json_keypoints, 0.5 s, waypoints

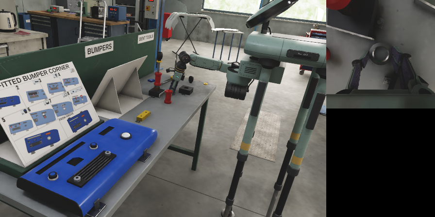R 660 -184 23, 23 6 -97, 27 -96 0, 58. Base. Camera 93 1377 626, 34 -85 -41, -91 -40 9
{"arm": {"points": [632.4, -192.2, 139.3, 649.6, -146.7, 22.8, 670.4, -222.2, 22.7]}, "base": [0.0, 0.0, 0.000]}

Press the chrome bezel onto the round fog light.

{"arm": {"points": [632.4, -192.1, 145.3, 650.8, -150.9, 28.8, 669.3, -218.0, 28.8]}, "base": [0.1, 0.0, 0.000]}
